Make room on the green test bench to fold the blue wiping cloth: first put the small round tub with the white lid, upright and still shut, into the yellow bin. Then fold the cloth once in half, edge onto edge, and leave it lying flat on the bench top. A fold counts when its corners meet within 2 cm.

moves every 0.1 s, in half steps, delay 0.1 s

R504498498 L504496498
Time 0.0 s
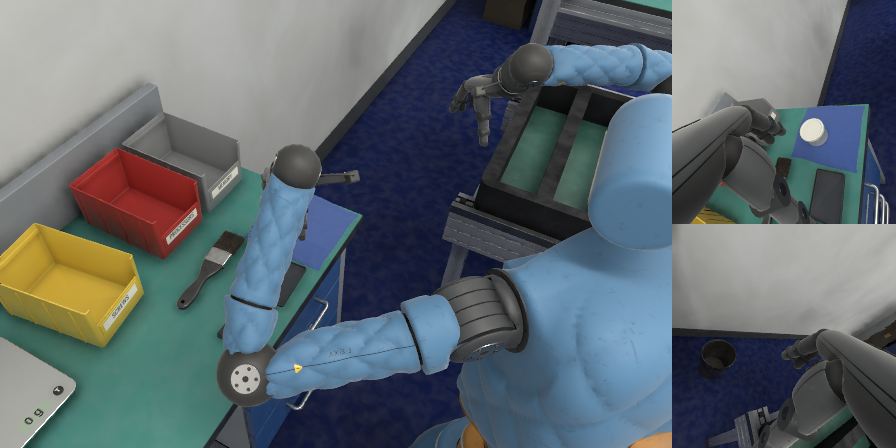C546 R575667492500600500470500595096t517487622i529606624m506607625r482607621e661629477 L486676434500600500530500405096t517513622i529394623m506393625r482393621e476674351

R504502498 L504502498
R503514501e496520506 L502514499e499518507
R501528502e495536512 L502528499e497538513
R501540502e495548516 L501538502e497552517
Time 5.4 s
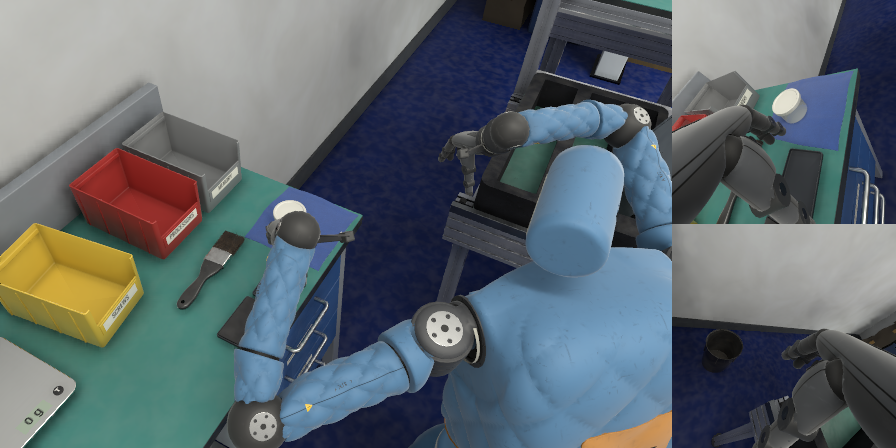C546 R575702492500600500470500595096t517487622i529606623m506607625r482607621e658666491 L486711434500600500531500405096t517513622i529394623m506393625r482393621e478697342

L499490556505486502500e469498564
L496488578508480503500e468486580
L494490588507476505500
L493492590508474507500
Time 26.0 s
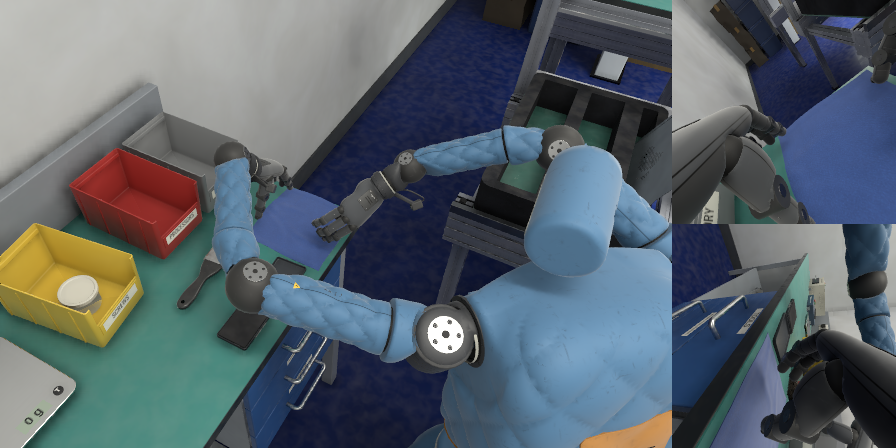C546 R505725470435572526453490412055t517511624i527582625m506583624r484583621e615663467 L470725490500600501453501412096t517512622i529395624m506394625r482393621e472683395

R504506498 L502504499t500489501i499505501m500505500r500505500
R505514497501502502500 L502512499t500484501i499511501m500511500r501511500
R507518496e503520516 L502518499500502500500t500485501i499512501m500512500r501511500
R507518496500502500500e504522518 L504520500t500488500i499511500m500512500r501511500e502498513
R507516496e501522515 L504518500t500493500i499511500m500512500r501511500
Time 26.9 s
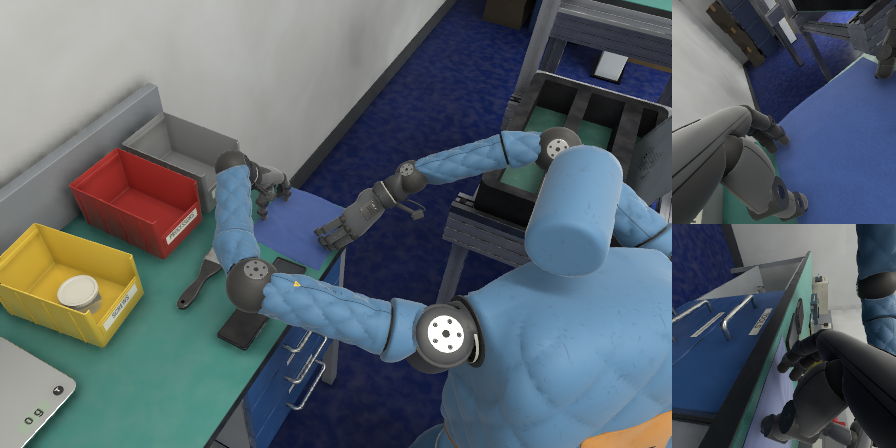C546 R506732470436572527452490413055t517511624i527582625m506583624r484583621e617668471 L469732491500600501451501413062t517489624i527411625m506410624r484414621e472684396

R504496498 Li500504500m500505500
L504496498t500496500m500501500
R502498499 L504498498t500501500m500502500
R500500500 L504500498i500501500
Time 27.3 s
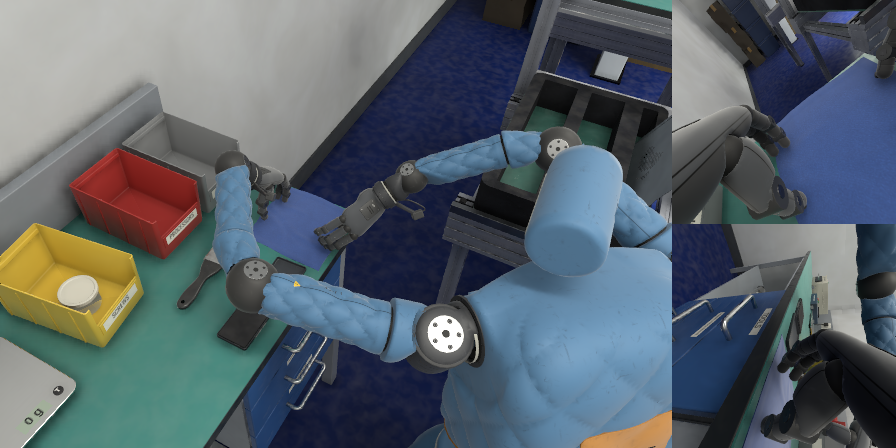C546 R506732470435571527452490413055t517511624i527582625m506583624r484583621e617667471 L469732491500600501452501413055t517488624i527416625m506416625r484417621e472684396

L504502498i500501500
R500500500 L502502499t500501500
R500500500 L502502499
L504502498
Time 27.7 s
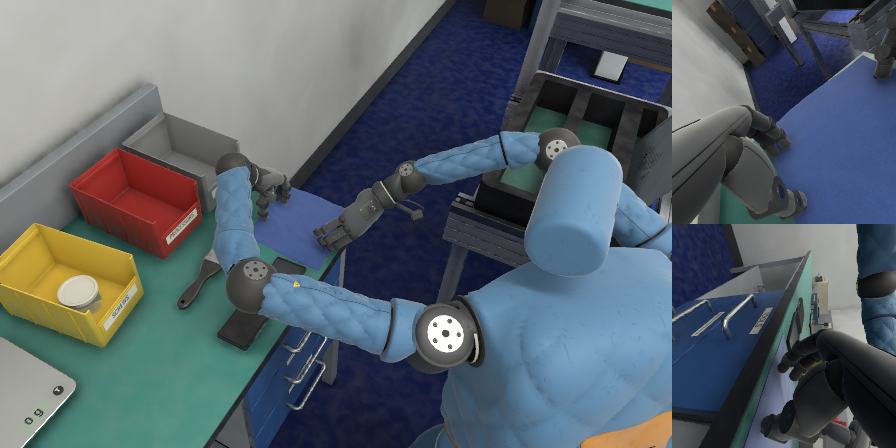C546 R506732470435572527452490413055t517511624i527582625m506583624r484583621e616668471 L469733491500600501452501412055t517489624i527417625m506417625r484417621e472685396

R502498499
hold
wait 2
L503498496t501500500
R502500499 L502494495
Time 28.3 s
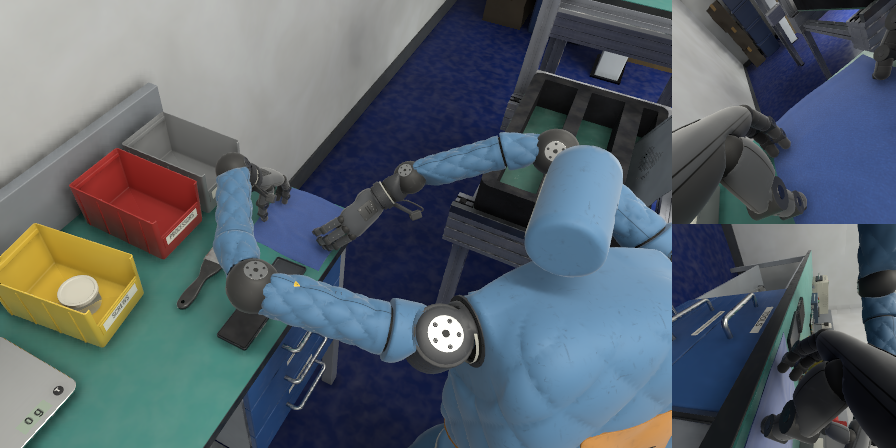C546 R506733470435571527452490413055t517511624i527582625m506583624r484583621e616669471 L469733491500600501452501412055t516489624i527418625m506418624r484417621e472685396

R500500500
R500500500 L499498494
L499500494
L500502496
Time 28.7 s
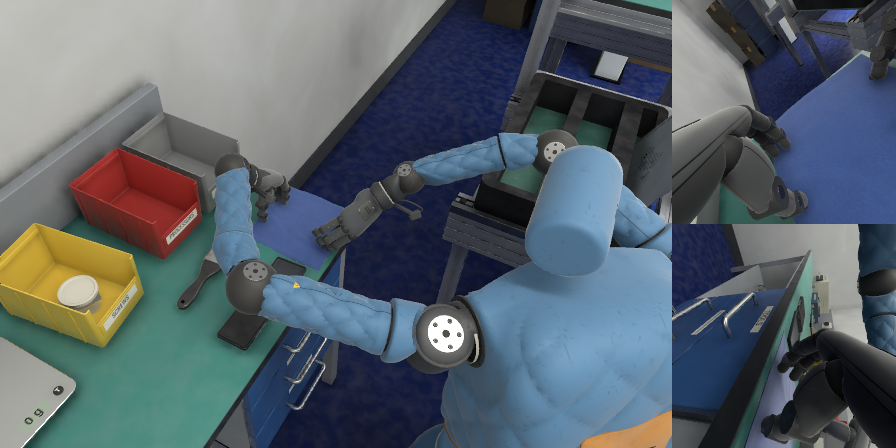C546 R505733470436571527452490413055t516511624i527582625m506583624r484583621e616669471 L469733490500600501452501412055t517489623i527418625m506417625r484417621e472685395

R502502499 L501504497t499500500
hold
Lt499501500
hold
R500502500 Lm500501500
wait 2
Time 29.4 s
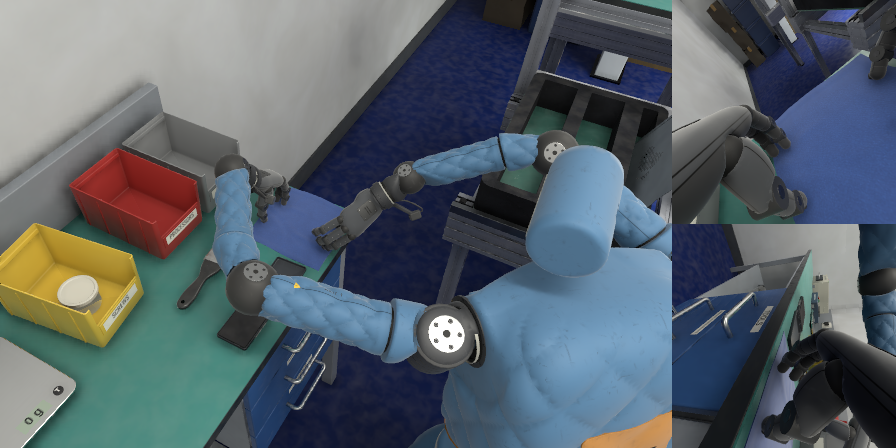C546 R505733470435571527452490413055t516511623i527582625m506583624r484583621e615669471 L469733490500600501452501412055t517489623i527418625m506417624r484417621e472685395

hold
Rt501506500i499494500m500495500r501494500 Lt500495500i499505500m500506500r500506500
R502502499498500501500t501511500i499489500m500489500r501489500 Lt500489500i499511500m500511500r501511500
Rt501512500i499488500m500488500r501488500 Lt500488500i499512500m500512500r501512499
Rt501502500i500495500m500497500r500496500 L502502499t500495500i500502500m500501500r500504499
R503502501500500500500t501509499i499493499m500499500r500497500 Lt501484497i499507498m500502499r500503500
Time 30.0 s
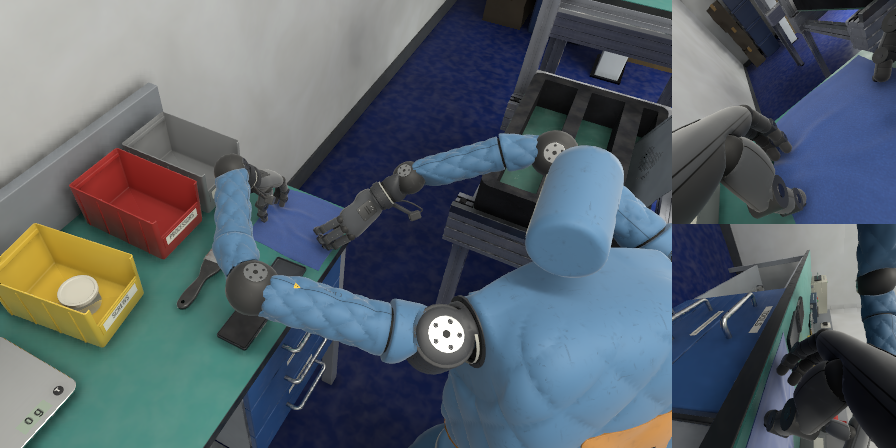C546 R505733470435571526452489413040t516519624i526577625m506573624r485573621e616670471 L469733490500600501452501412043t517485624i526426625m506426625r485428621e472685395

R504502503498500501500t502518496i499487498m500496499r500497500 Lt502474494i499512497m500505498r500502500
Rt502525493i499483496m500493498 L504500498t502472493i499514497m500507498
Rt502520494i499483496m500492498r500496500 Lt501481495i499510498m500508499r500504500
R503500501t501510497i499487497m500494499r500495500 L501498497i499507499m500508500r501506500
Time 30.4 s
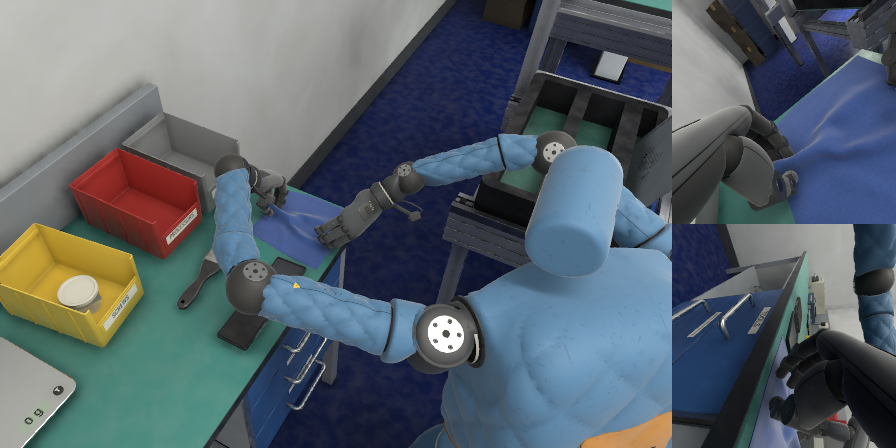C546 R505733470435571525452487413016t518537620i526570624m506569623r485569621e616670472 L469733490500600501452501413012t518462619i525437622m506430623r485431621e472685395

R504496498500500500500t498481506i500505502m500503502r500501500 L504496498t500500501i500503500r501506500
R504496498i501509503 Lt500500501i500504500m500505500r500505500
Ri501511503 Lt500497500i500505499m500505499r500505500
Ri501508502 Li500505499r500504500
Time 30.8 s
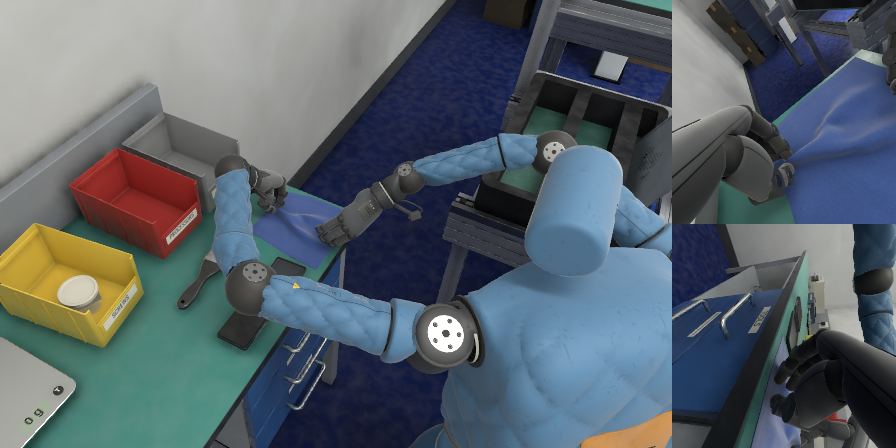C546 R505733470435572525452487413020t517531623i525565624m506568624r486568621e616670472 L469733490500600501452501413001t518457619i525442622m506437623r486437621e471685395

Ri501506501 Lt501495499i500506499m500504500r500504500
hold
Lt500498500i500505499r500503500
Lt500499500r500503500
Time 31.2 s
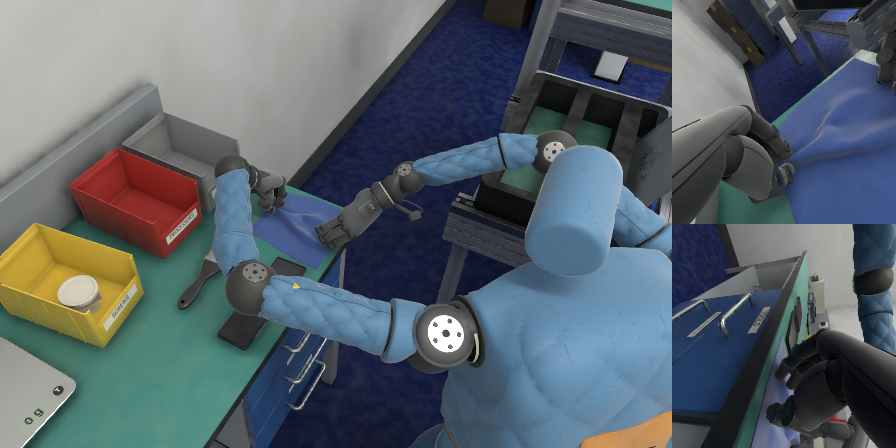C546 R505733470435571525452487413029t516525624i526571625m506569624r485569621e616670472 L469733490500600501452501412000t518457620i524443623m506441623r486442621e471685395

Ri500501501 Lt500500501i500504499m500501500
Lt500503502i500502500m500500501
Ri500501500 Lt500504502i500501500r500501500
Ri500501500 Lr500502500
Ri500500499 Lt500503501
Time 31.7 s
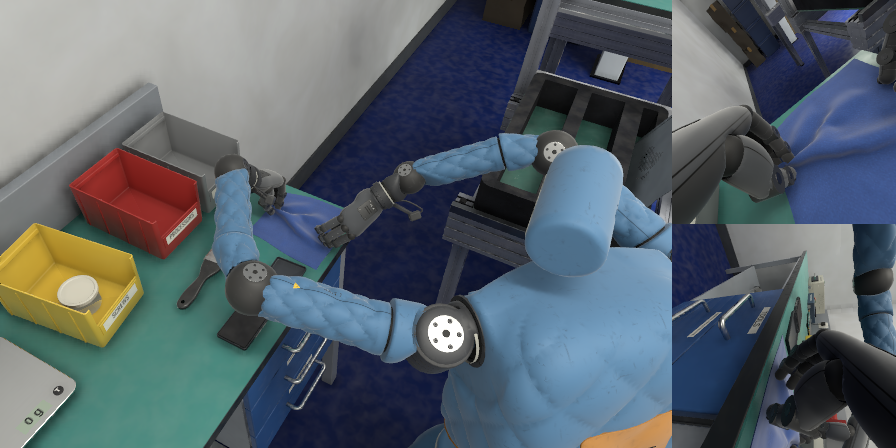C546 R505733470435571525452487413029t516524624i526571625m506569624r485569621e616670472 L469733490500600501452501412002t517461622i524443624m506442624r487446621e471685395

hold
Rt500498500i500502500m500503500r500503500 Lt500501500
R504492498503500505500t501491500i501508500m500508500r499508500 Lt500493498i500505499m500502500
R504486498505502511500t501484499i501515499m500513500r499511500 Lt502484494i499510496m500505498
R504488500512504521500t500488500i501510500r499510500e528532540 Lt502480491i499512495m500506497
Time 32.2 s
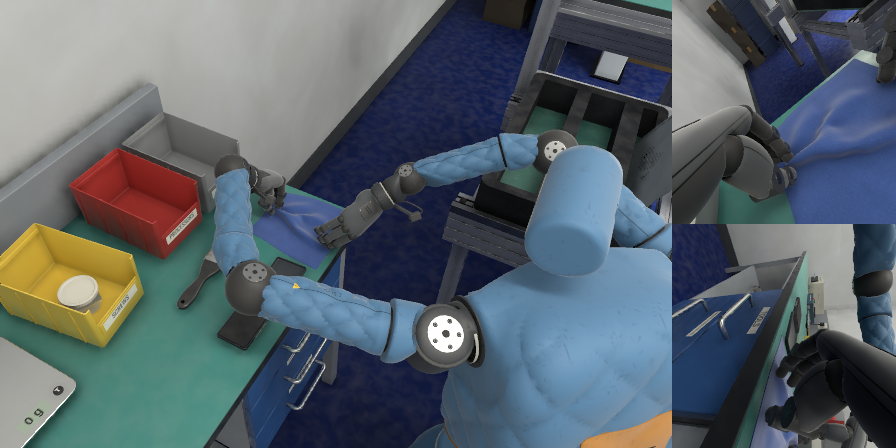C546 R505732470433569526452487413040t517519624i526576625m506575625r485575621e617670472 L469733490500600501452501413000t517459622i524445624m506443624r487447621e471685395

R505496496516504528500t500495500i500504500 Li499512495m500506498r500501500
R505500497518504531500i500499500
R505500497518504531500
R505504497515504526500 Lt503482492i499513495r500501500
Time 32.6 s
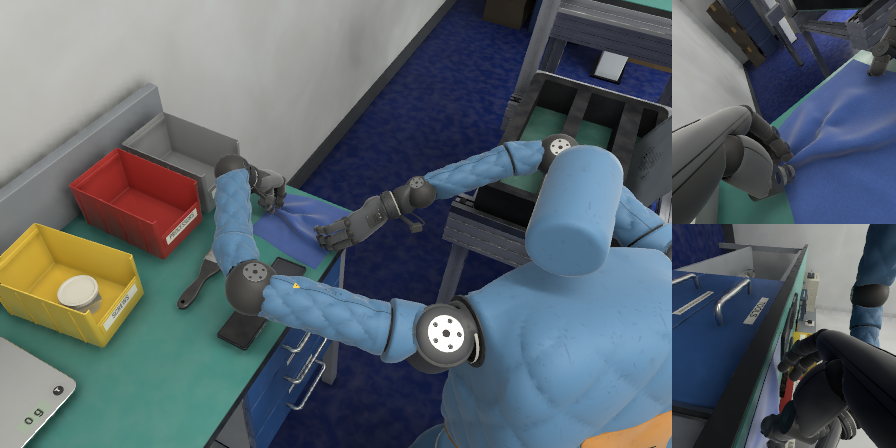C546 R505731470422551536452487413056t517511624i527583625m506583625r484582621e624680482 L469733490500600501452501412000t517458621i524444624m506445623r487448621e472685395

R505508497509502518500 Lm500505498
R504506498 L501498497
Li499514495
hold
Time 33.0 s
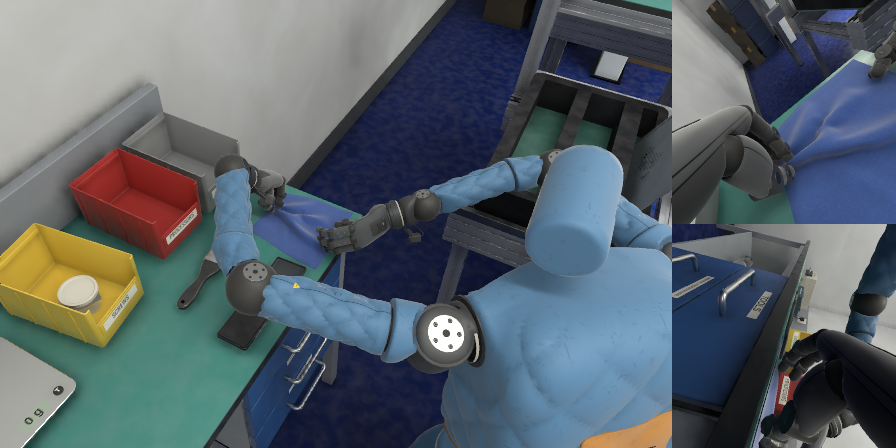C546 R505732470417540539452487413055t517511624i527583624m506583625r484582621e629695487 L469733490500600501452501413000t517458621i524445624m506445623r487449621e471685395

Lt503481492m500505498r500501500
Lm500506498
R501500497
R502502499 Lt503480491i499514494r500501500
R504502498 Li499515494
R504502498
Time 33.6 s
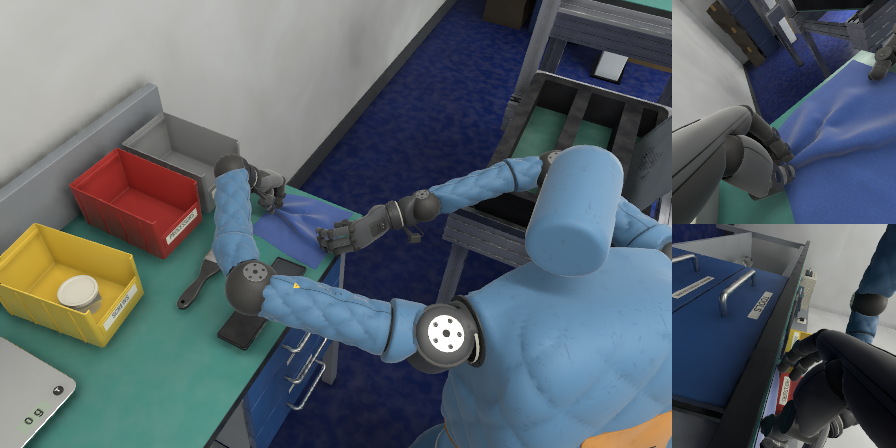C546 R505733470417541539453487413055t517511624i527583624m506583625r484582621e629695487 L469733490500600501452501413000t517458622i524445624m506445624r487450621e472685395

R502504499
R502504499 Lm500506497
R502504499500502500500
R502502499
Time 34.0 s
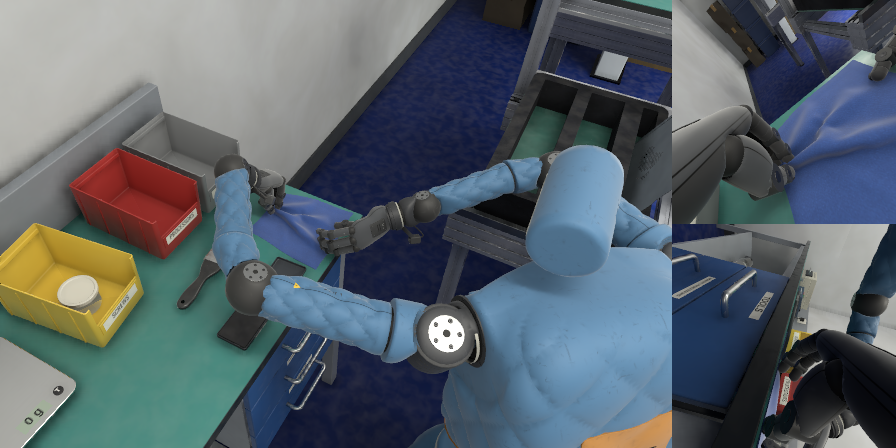C546 R505733470417540539452487413055t516511624i527583624m506583625r484582621e629696487 L469733490500600501452501412000t516458622i524445625m506446624r487450621e472685395

hold
Ri500500501
Rt502499500
Rt503499500
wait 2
Rt502503500i500498500m500497500r500497500
Rt501505500i500496499m500495500r500495500
Rm500495500
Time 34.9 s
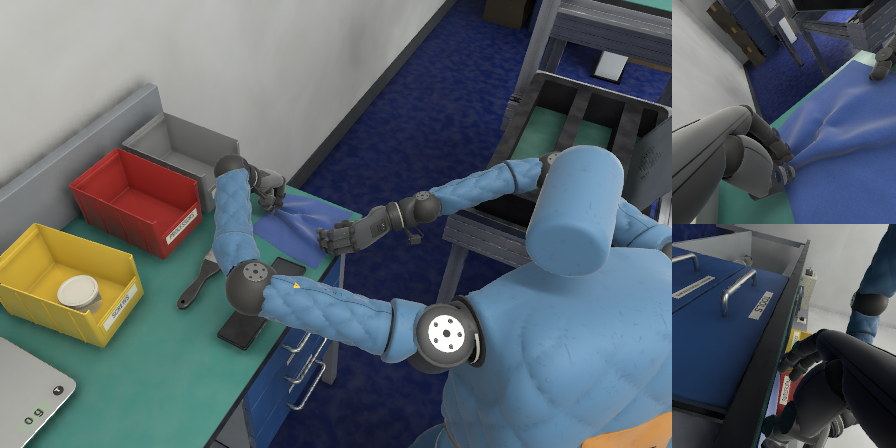C546 R505733470417540539452487413054t516511623i527582625m506581625r484581621e629696487 L469733490500600501452501412000t516458622i524445625m506446624r487450621e472685395

R502502499500500500500t501505500i500495500m500495500r500495500
Rt501505500i500500501m500495500r500495500
R503502501498500501500m500495500r500494500
R503502501t501504500m500495500r501494500
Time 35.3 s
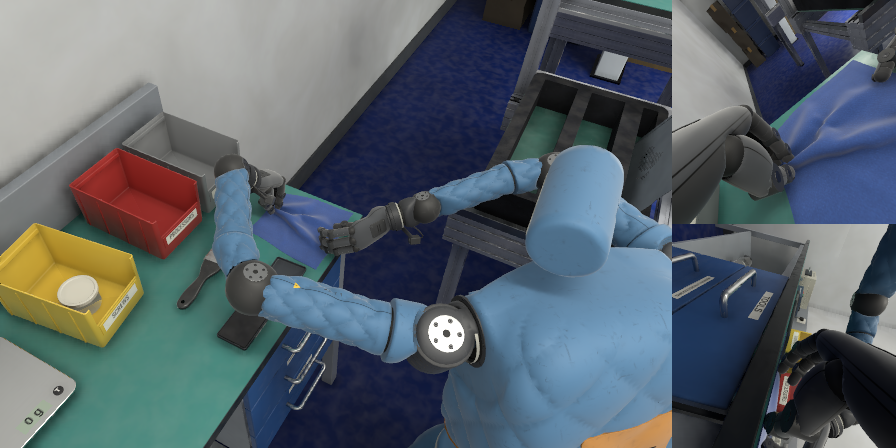C546 R505733470417540539452486413047t516515623i527581625m506575625r485575621e629697487 L469733490500600501452501412000t516458622i524445625m506446624r487450621e472685395

R502500499498500501500t501504500i500501499m500495500r501494500
R502502499498500501500t501504500i500501499m500495500r501494500
R502502499498500501500t501504500m500495500r501494500
R502500499498500501500t502504500m500495500r501494500
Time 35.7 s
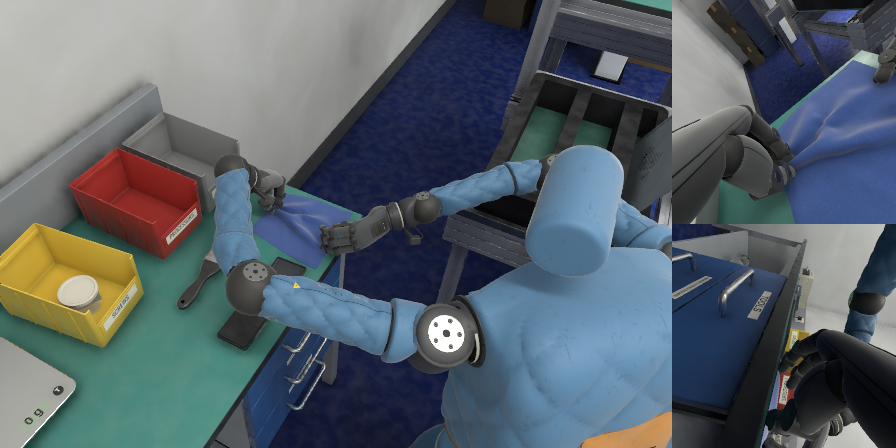C546 R505734470417540539452484413040t515519623i527583625m506568625r486567621e629698488 L469733490500600501452501413000t516458622i524445625m506446624r487450621e472685395

R501500497498500501500t502505500m500495500r501494500
Rm500495500r501494500
Rt502505500m500495500r501494499
R503502496t502505500m500495500r501494499
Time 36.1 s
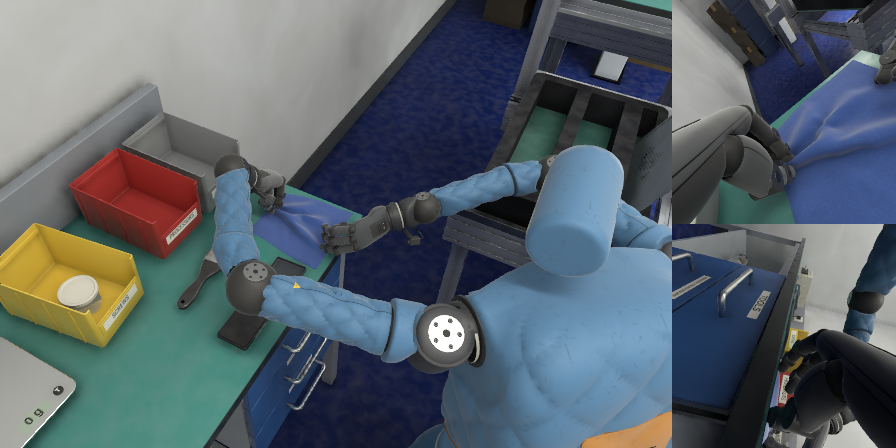C546 R505734470417540538452483414034t515522624i527583624m506562625r486559621e630699488 L469733490500600501452501413000t516458622i524445625m506446624r487450621e472685395

Rt502505500m500495500r501494500
Rt502506500m500495500
Rt502506500m500495500r500495500
Rt501506500m500494500r500495500
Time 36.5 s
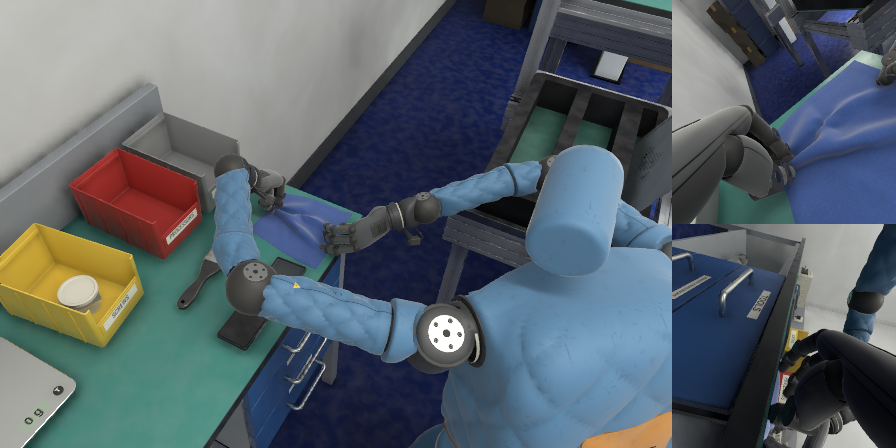C546 R505734470417540538452483414027t515526624i527583624m506555625r487552621e630699488 L469733490500600501452501413000t516458622i524445625m506446624r487450621e472685395

Rt501506500m500494500
Rt501507500m500494500
Rt501507499
Rt501507499
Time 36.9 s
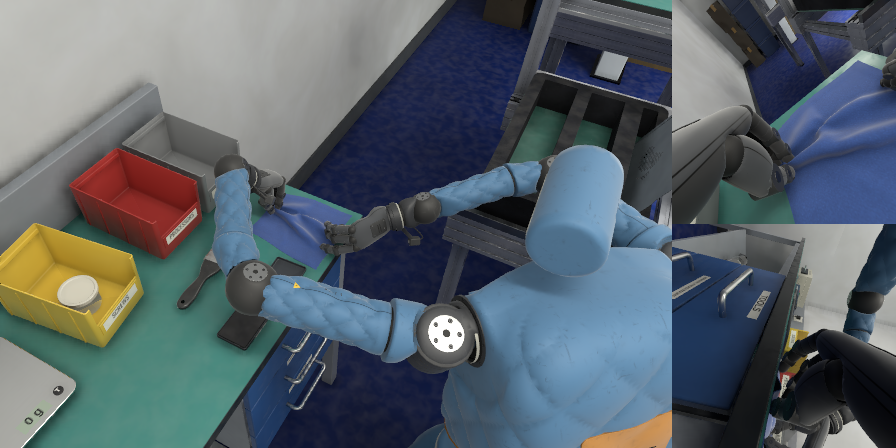C546 R505734470417540538452483414019t516531624i527583624m506549625r487548621e630699488 L469733490500600501452501413000t516458622i524445625m506446624r487450621e472685395

Rt501506499
Rt501504500
Rt501504500
Rt500504500
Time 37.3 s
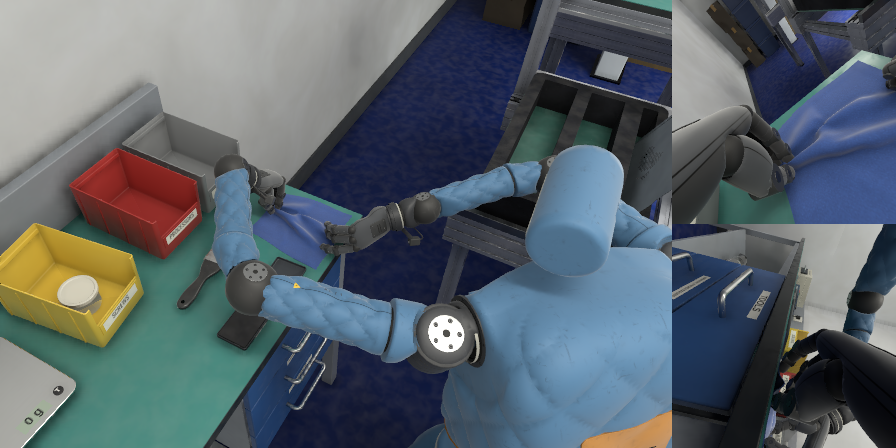C546 R505734470417540538452483414011t516537624i527583624m506548625r487548621e630700488 L469733490500600501452501413000t516458622i524445625m506446624r487450621e472685395

Rt500505500
Rt500505500m500499499
Rt500506500
Rt501507499i500498500r499506500
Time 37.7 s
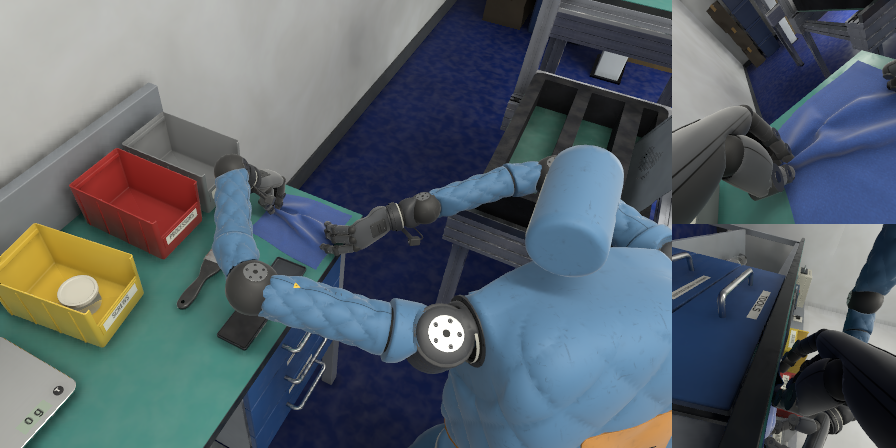C546 R505734470417540538452483414009t516540624i527583624m506549626r487548621e630700488 L469733490500600501452501413000t516458622i524445625m506446624r487450621e472685395

Rt502514495i499492500m500494497r499510500
Rt503523490i499486499m500491495
Rt503526487i499484498m500490494
Rt502519490
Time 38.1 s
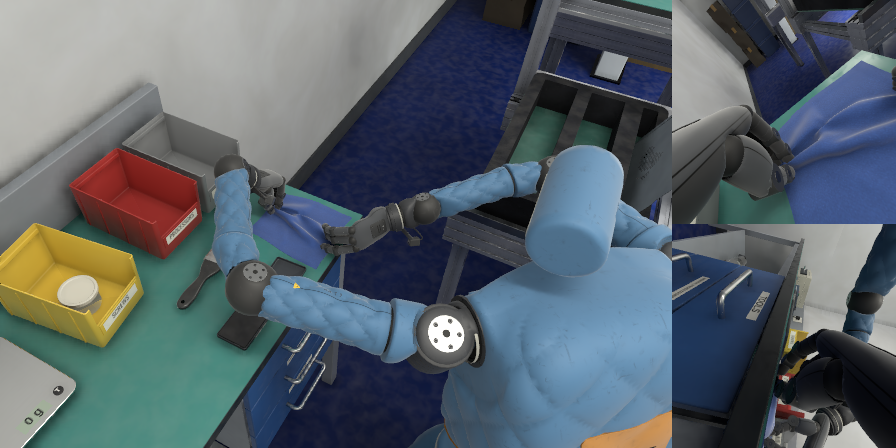C546 R505734469416540538453483414000t519555620i526576624m506547624r487557621e630700488 L469733490500600501452501412000t516458622i524445625m506446624r487450621e471685395

Rt500509495r500499500
R504500503504500498500t500504498
Rm500497499
R504502503
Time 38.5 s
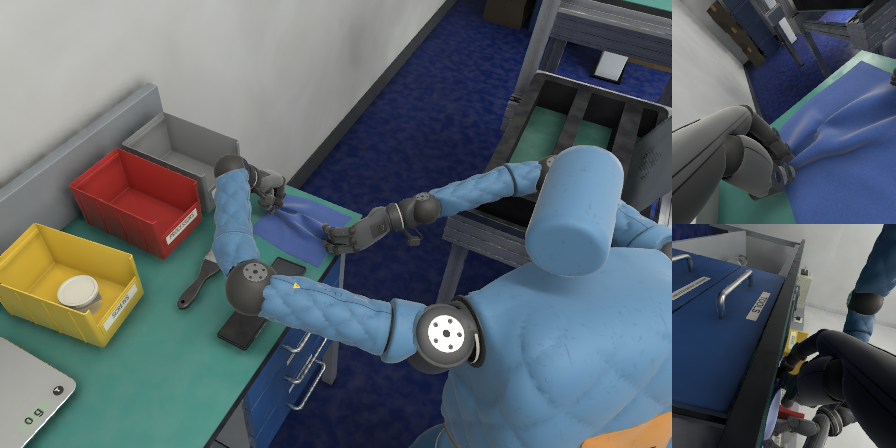C546 R505734469417540538453484413000t520563616i526572624m506543622r487557621e629699488 L469733490500600501452501412000t516458622i524445625m506446624r487450621e472685395

Ri499492499
Rt500505497
hold
R504500503
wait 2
R504494503
R504488503t499498501i500495499m500503500r500503500
R502484499504502498500t497475507i500503500m500520503r499510501
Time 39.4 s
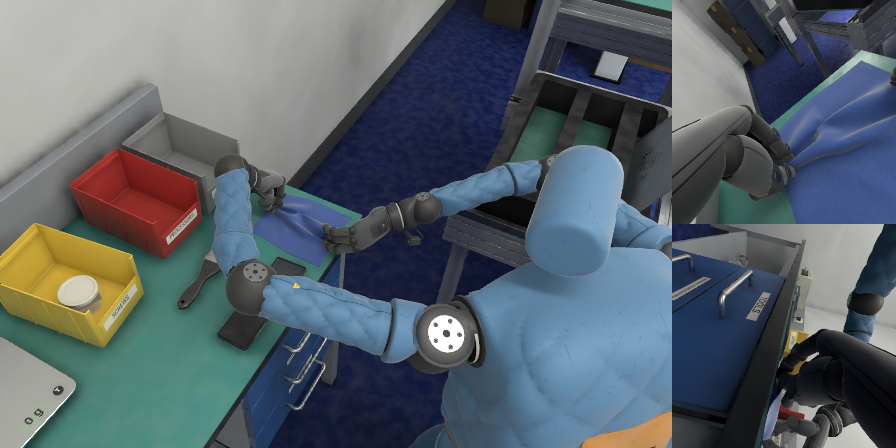C546 R505733470417540538453484413000t520563616i526571624m506543622r487556621e629698488 L469733490500600501452501413000t516458622i524445625m506446624r487450621e472685395

R501484497505502497500t496456508i501510501m500536505r498521500
R500488496505502496500t496453507i501512501m500534504r498517500
R501494497505502496500t499469501m500517499
R501496497505500497500m500508498r499508499
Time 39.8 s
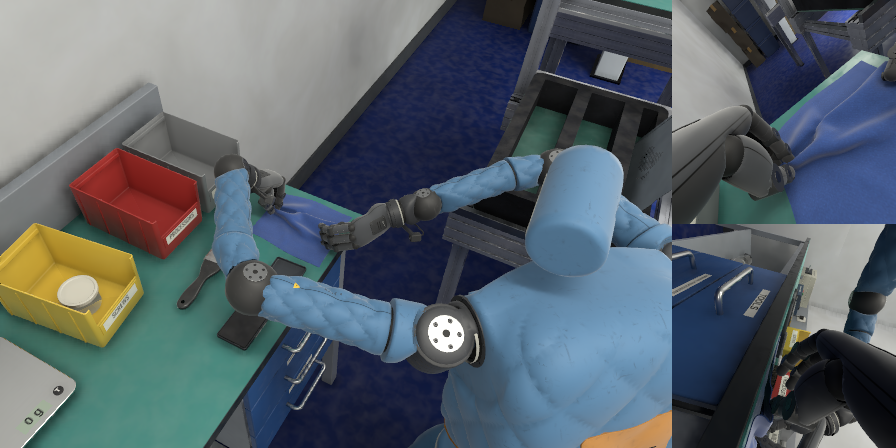C546 R505731470418541540451487414035t516525624i526579625m506574627r485575622e629693487 L469733490500600501452501413000t516458622i524445625m506446624r487450621e472685395

R501498497505500497500
R501502497504500498500t500498500
R501506497
R501508497
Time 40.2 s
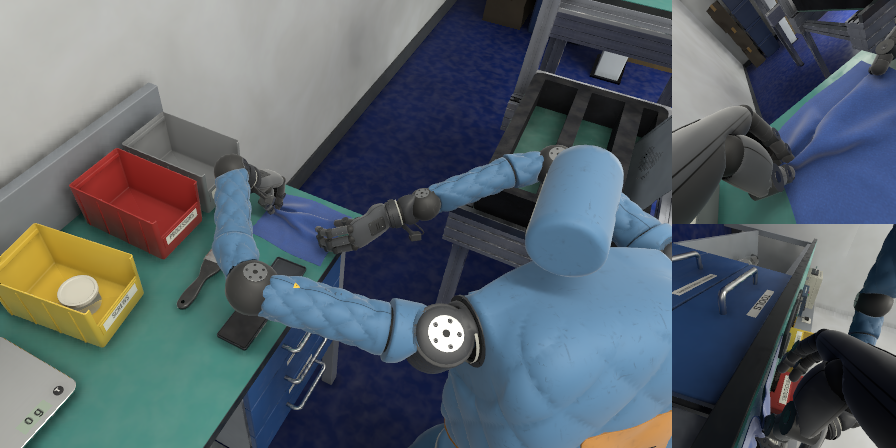C546 R505731470419541542451492413055t517511623i527582625m506582625r484582621e627691486 L469733490500600501452501413000t516458622i524445625m506446624r487450621e472685395

R501506497
hold
hold
R502498499502500499500
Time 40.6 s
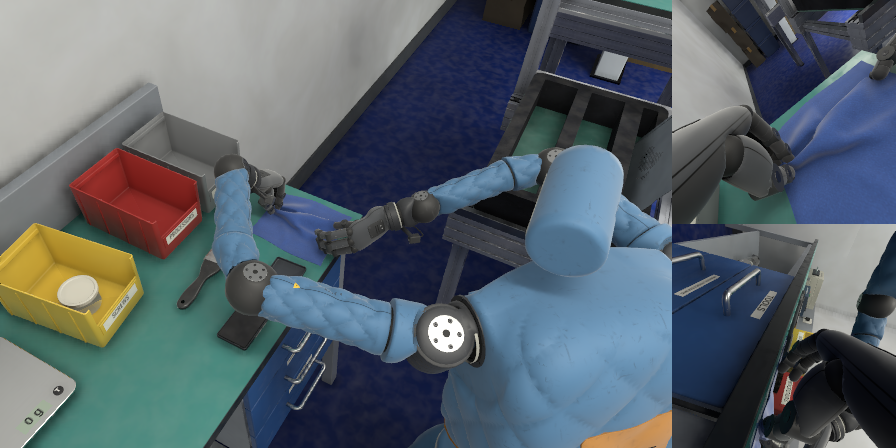C546 R505733469419541542451491413055t516511624i527582625m506582625r484583621e627692486 L469733490500600501452501413000t516458622i524445625m506446624r487450621e472685395

R502498499505500497500
R502496499509500496500
R502496499511500495500
R502498499509500496500
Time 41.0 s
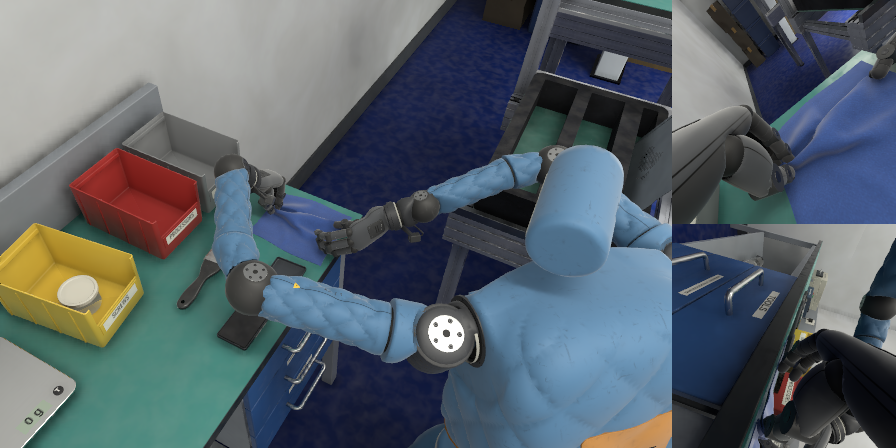C546 R505733469420541543451495413055t516511624i527583625m506582625r484583621e626690485 L469733490500600501452501412000t516458622i524445625m506446624r487450621e471685395

R502500499505500497500
Ri500499499
R501500497
R497500495
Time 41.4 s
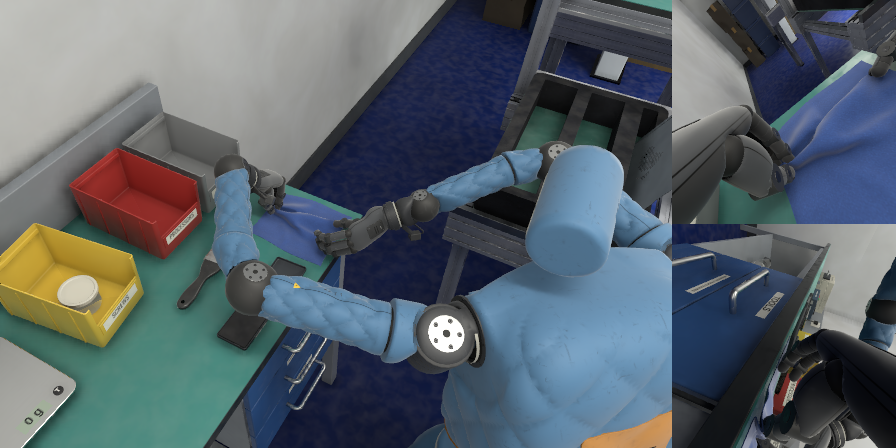C546 R505732469420540545451500413055t516511624i527583625m506582625r484583621e625687484 L469733490500600501452501412000t516458622i524445625m506446624r487450621e472685395

R495500489i500499500
R491500487
R490500485i500502501
R490500485i500504501
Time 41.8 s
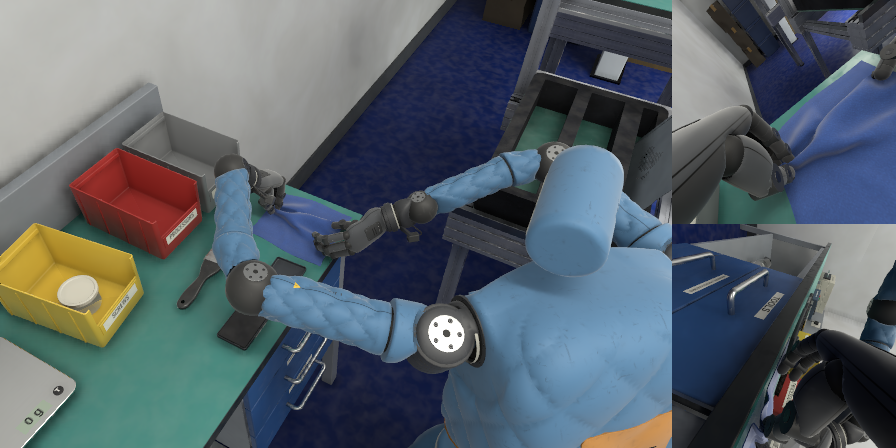C546 R503732468420540545451500413053t516511624i526579624m506582625r484583621e624686483 L469733490500600501452501413000t516458622i524445625m506446624r487450621e472685395

R492500484
R492500484i501506501
R494502487i501507501
R495502489i501508500
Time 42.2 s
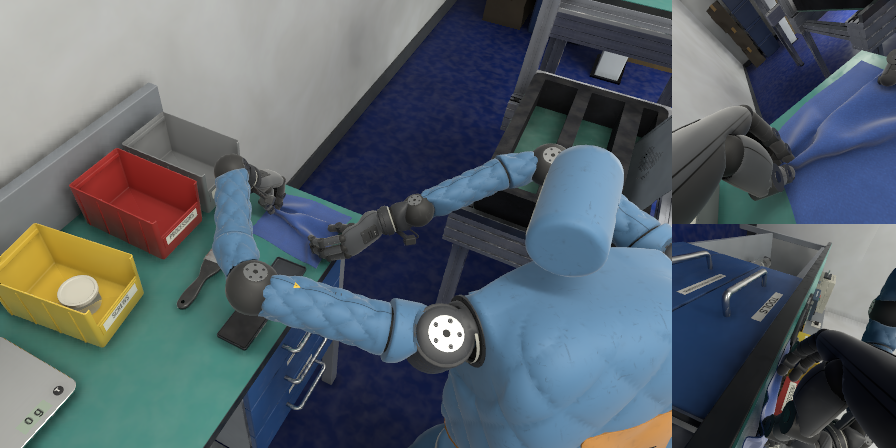C546 R501732465420540545451500413053t516511624i526578625m506582625r484583621e621686482 L469733490500600501452501413000t516458622i524445625m506446624r487450621e472685395

Ri501508500
Ri501509500
hold
R501502493i501509500
R501500493t500498500i501511500m500502500r500502500
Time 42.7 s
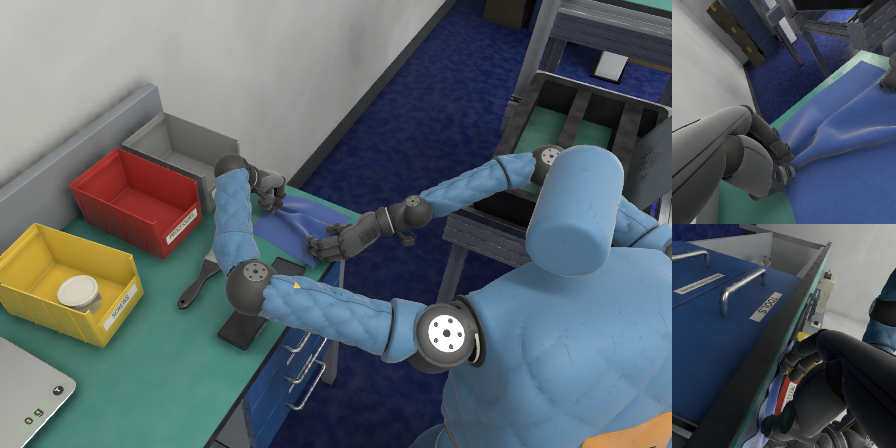C546 R500732465420540545451500413054t516511624i527580625m506582625r484583621e621687481 L469733490500600501452501412000t516458622i524445625m506446624r487450621e472685395

R501494493t500493500i502518499m500508500r499508500
R504488494t500492500i502518498m500508500
R507486501496498500500i501513498
R511488513492498502500i500499500r500502500
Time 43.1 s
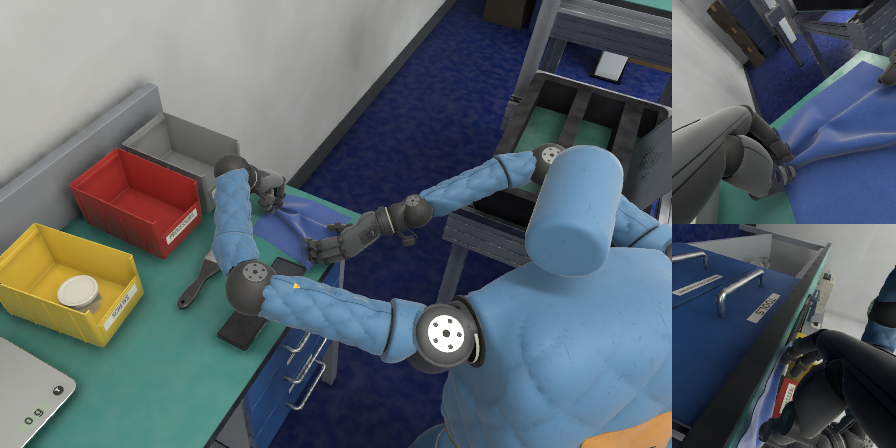C546 R500731464420541545451500413073t516504624i528598624m506590625r484590621e621685481 L469733490501600501452501413000t516458622i524445625m506446624r487450621e472685395

R513492518491500504500i499492501
R514496515492500506500i499491501
R512500510492500506500
R508502507493500504500
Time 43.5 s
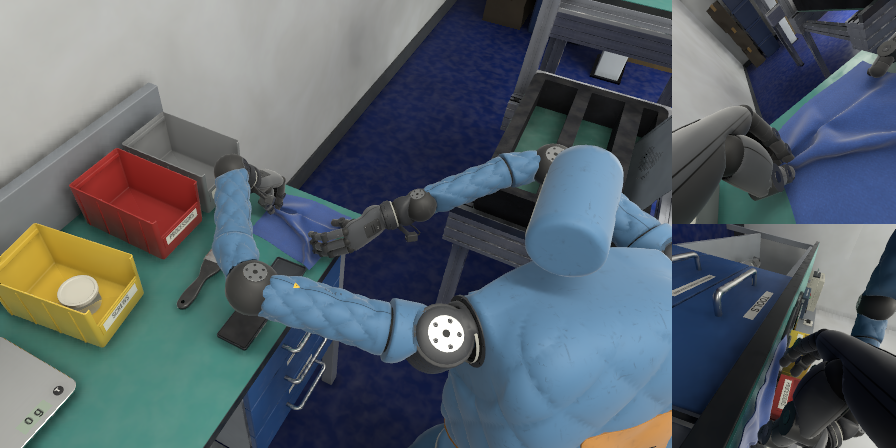C546 R503730467419541541452492413072t516503623i528592624m506591625r483591621e624688484 L469733490500600501452501413000t516458622i524445625m506446624r487450621e472685395

R505506502
R504508498498500501500
R503506496
R504502498
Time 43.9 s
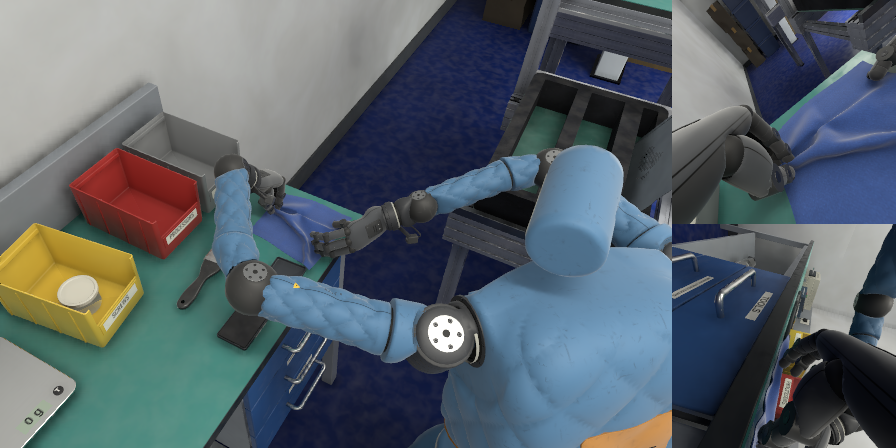C546 R503732468418541540452489413072t516502623i528591624m506591625r483591621e626692485 L469733490500600501452501413000t516458622i524445625m506446624r487450621e472685395

R502500499
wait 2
R504498498
hold
R502500499
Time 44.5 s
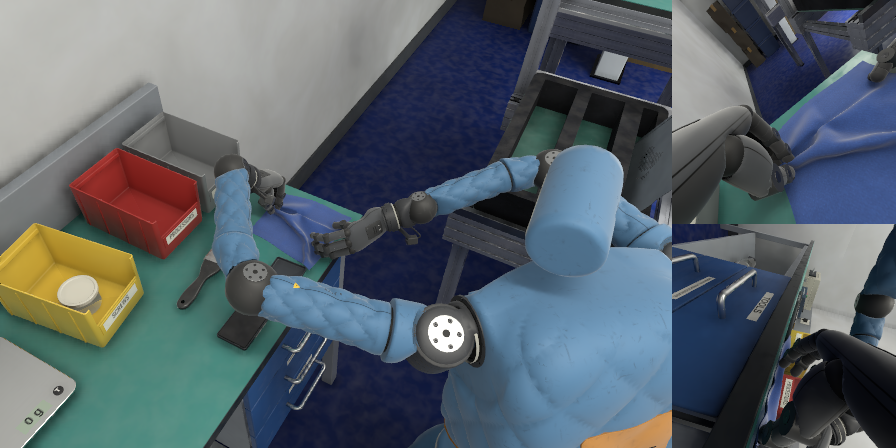C546 R503733468418541540452489413072t516502623i528591624m506591625r483591621e626693485 L469733490500600501452501413000t516458622i524445625m506446624r487450621e472685395

R502500499
R504502498
R504502498t501500500
R502502499
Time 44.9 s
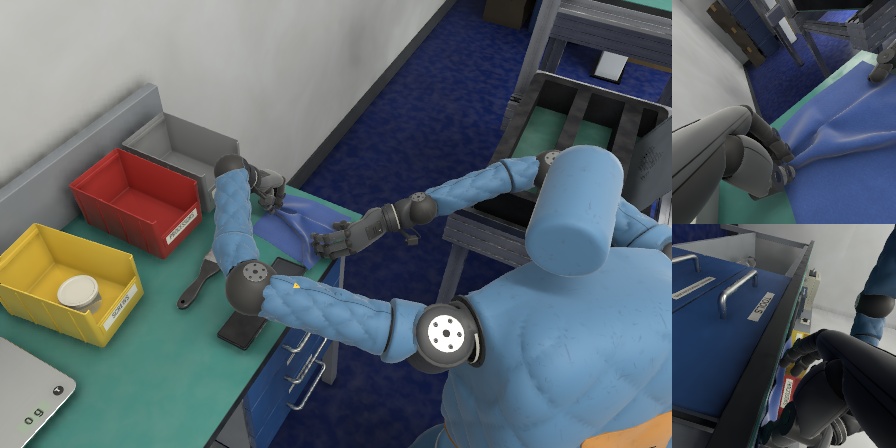C546 R503733468418541540452489413072t516503623i528591624m506591625r483591621e626694485 L469733490500600501452501413000t516458622i524445625m506446624r487450621e472685395

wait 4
Rt502500500i499489500
Ri499493501
Ri500495502
Ri500495502
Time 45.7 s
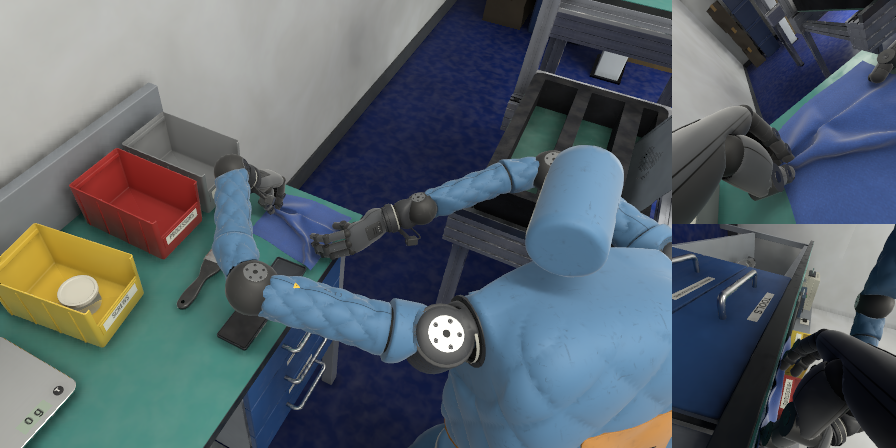C546 R503733468418541540452489413071t516502623i527587625m506591625r483591621e626694485 L469733490500600501452501412000t516458622i524445625m506446624r487450621e472685395

hold
Ri499494501
Ri499493501
Ri499492501
Ri499491501
Ri499490500
Ri499489500
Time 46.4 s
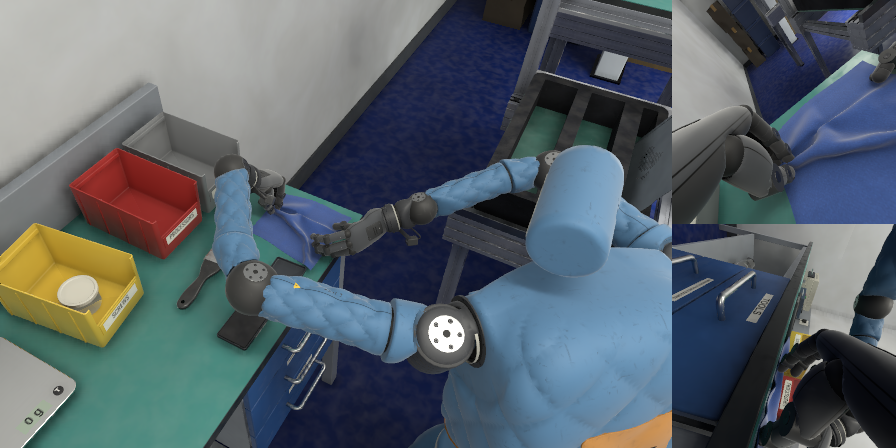C546 R503733467418541539453489413069t516502623i527584628m506591625r483591621e626694485 L469733490500600501452501412000t516458622i524445625m506446624r487450621e472685395

Ri499489500
Ri499489500
Ri499489499
Ri499489499
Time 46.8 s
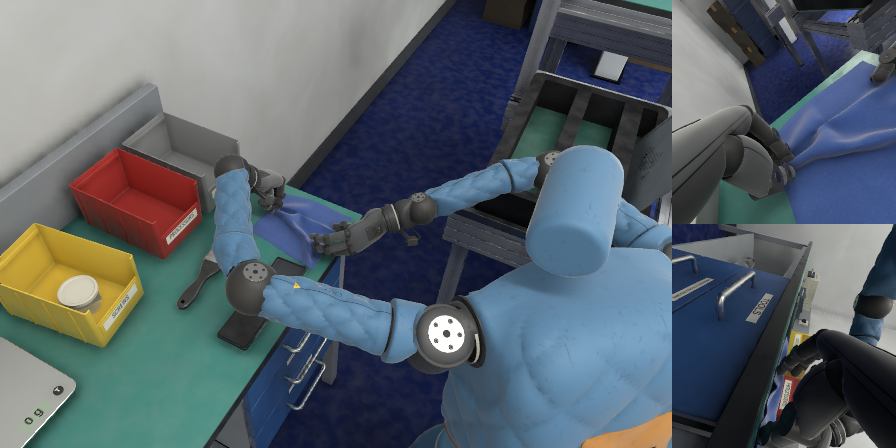C546 R503733467418541539452489413067t517502623i526580628m506591625r483591621e626694485 L469733490500600501452501412000t516458622i524445625m506446624r487450621e472685395

Ri499489499
Ri499490499
Ri499490499
Ri499490499
Ri499490499
Ri499490499
Ri499490499
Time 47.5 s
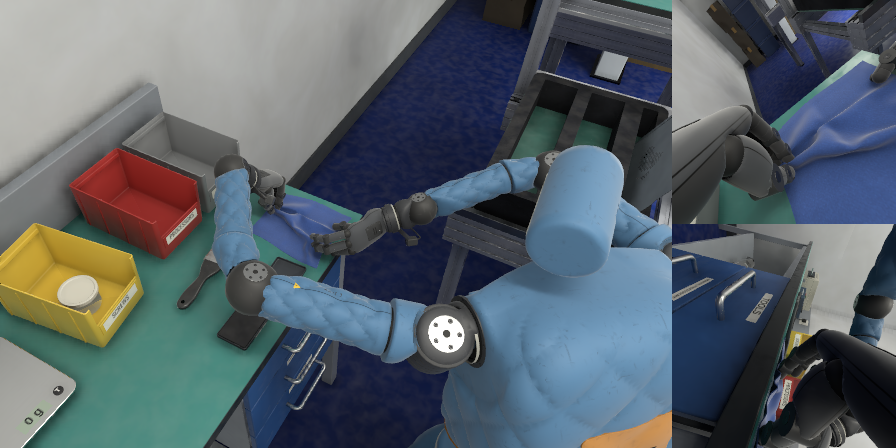C546 R503733467418541539452489413063t517502623i526572628m506591625r483591621e626694485 L469733490500600501452501412000t516458622i524445625m506446624r487450621e472685395

Ri499489498
R504502505i499489498
R504500505i499489498
Ri499490498
Ri499491498
